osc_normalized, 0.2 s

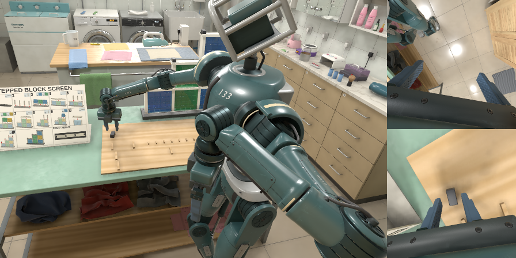R 480 -539 60, -4 -17 -98, -98 21 0, 40. L 238 303 373, 0 -1 -100, 57 82 -1, 110. Base. Camera 408 738 855, -24 -81 -53, -97 24 7

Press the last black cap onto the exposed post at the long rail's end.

[0.000, -0.001, -0.105, 0.000, 0.000, 0.000, 0.27, 0.000, 0.000, 0.000, 0.000, 0.000, 0.000, -1.00, 0.000, 0.000, 0.000]
